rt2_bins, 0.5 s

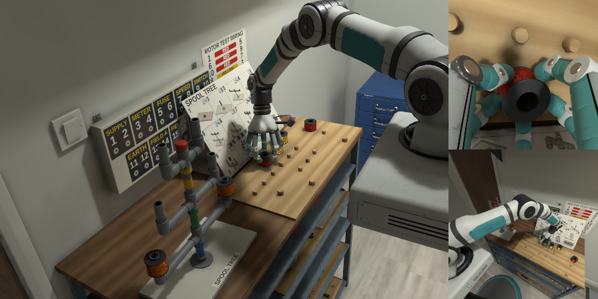R 598 -280 36, -16 27 -95, 67 73 9, 44, tips 0 -28 147, 29 -9 147, 18 25 147, -18 25 147, -29 -10 146. Base. Camera 12 757 767, 51 -70 -50, -84 -54 -10

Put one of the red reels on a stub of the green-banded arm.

0 127 132 161 130 128 124 210 128 131 127 125 128 126 127 125 127 130 125 126 131 129 126 128 128 128
